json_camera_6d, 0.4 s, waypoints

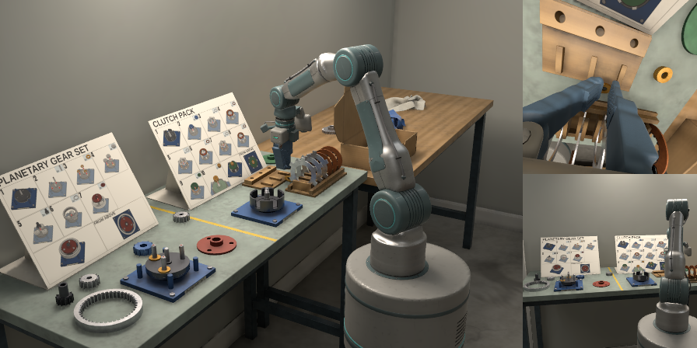R 81 -29 2227, 2 90 44, 54 -38 75, 12. Base. Camera 838, -2 -93 -36
{"arm": {"position": [0.081, -0.029, 2.227], "rotation": [-0.844, -0.216, 0.490, 0.535, -0.381, 0.754], "gripper": 0.012}, "base": [0.000, 0.000, 0.000]}

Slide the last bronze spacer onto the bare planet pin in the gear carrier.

{"arm": {"position": [0.115, -0.026, 2.222], "rotation": [-0.838, -0.123, 0.532, 0.525, -0.447, 0.724], "gripper": 0.012}, "base": [0.000, 0.000, 0.000]}
